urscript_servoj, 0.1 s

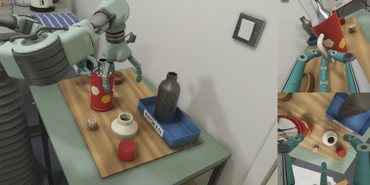R joints 120 66 -107 102 -116 109 -82, 483 -402 207, 17 1 -99, -14 -99 -4, 116, tips 0 -66 147, 57 33 147, -57 33 147. L joints 66 20 -85 105 42 -25 129, 498 -178 107, 30 -91 -27, -95 -31 0, 17, tips 0 20 147, 13 -8 147, -13 -8 146. Torso joints 309. Base. Camera 83 -1006 622, 53 65 -54, 81 -57 11
servoj([2.0971, 1.1465, -1.8599, 1.7748, -2.0278, 1.9040, -1.4287]) # right
rq_move(47) # right
set_thumb([0.000, -0.066, 0.147]) # right
set_index([0.057, 0.033, 0.147]) # right
set_middle([-0.057, 0.033, 0.147]) # right
servoj([1.1592, 0.3476, -1.4853, 1.8300, 0.7343, -0.4331, 2.2557]) # left
rq_move(224) # left
set_thumb([0.000, 0.020, 0.147]) # left
set_index([0.013, -0.008, 0.147]) # left
set_middle([-0.013, -0.008, 0.146]) # left
set_torso([0.309])
set_base([0.000, 0.000, 0.0000])

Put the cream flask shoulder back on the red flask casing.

servoj([2.0074, 1.1546, -1.9308, 1.6452, -2.0171, 1.8450, -1.7054]) # right
set_index([0.057, 0.033, 0.146]) # right
servoj([1.1593, 0.3488, -1.4858, 1.8301, 0.7346, -0.4316, 2.2549]) # left
rq_move(235) # left
set_thumb([0.000, 0.016, 0.146]) # left
set_index([0.009, -0.006, 0.145]) # left
set_middle([-0.009, -0.006, 0.145]) # left
set_base([0.000, 0.000, -0.0003])
